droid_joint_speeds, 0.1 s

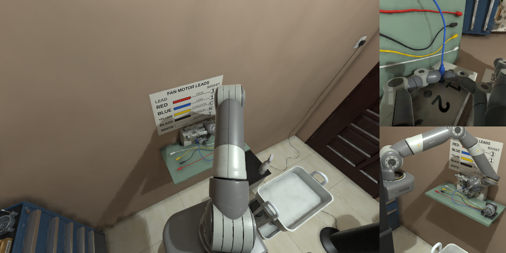R joints 26 63 -13 83 -95 -99 54, 579 -128 63, 4 81 -59, 0 59 81, 4, tips 0 -16 158, 30 111 167, 0 11 161, -30 111 167. Torso joints 909. Base. Camera 13 129 857, 64 -24 -73, -35 -94 0

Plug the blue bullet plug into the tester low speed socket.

[0.00, 0.00, 0.01, -0.02, 0.00, -0.01, 0.02, 1.00, 0.000, 0.012, -0.008, 0.000, 0.000, 0.000, 0.000, -0.010, -0.005, 0.000, 0.000, 0.000, 0.000, 0.000, 0.000, 0.00]
